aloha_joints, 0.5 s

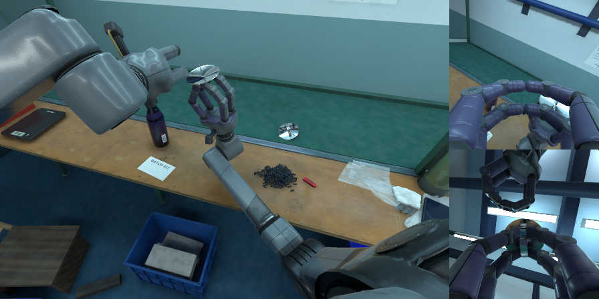R joints 13 10 -8 83 -4 80 32, 624 -245 370, 5 27 96, -80 -57 21, 4, tips 22 -13 175, 22 10 175, -22 11 174, -22 -10 174. L joints 81 31 -64 118 -148 68 -14, 641 -140 420, 85 -45 -28, -36 -88 31, 0, tips 22 10 155, 22 -7 156, -22 -9 156, -22 9 156. Torso joints 566. Camera 123 -38 640, 64 -34 -69, -47 -88 0
[1.405, 0.544, -1.114, 2.058, -2.585, 1.192, -0.245, 0.00, 0.022, 0.010, 0.155, 0.022, -0.007, 0.156, -0.022, -0.009, 0.156, -0.022, 0.009, 0.156, 0.234, 0.183, -0.138, 1.448, -0.061, 1.404, 0.564, 0.03, 0.022, -0.013, 0.175, 0.022, 0.010, 0.175, -0.022, 0.011, 0.174, -0.022, -0.010, 0.174, 0.566]

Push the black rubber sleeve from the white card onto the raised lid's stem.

[1.409, 0.582, -1.136, 2.078, -2.702, 0.890, -0.402, 0.00, 0.022, 0.009, 0.155, 0.022, -0.005, 0.154, -0.022, -0.007, 0.155, -0.022, 0.007, 0.155, 0.312, 0.051, -0.180, 1.339, 0.016, 1.483, 0.527, 0.00, 0.022, -0.007, 0.173, 0.022, 0.002, 0.171, -0.022, 0.004, 0.171, -0.022, -0.003, 0.171, 0.567]
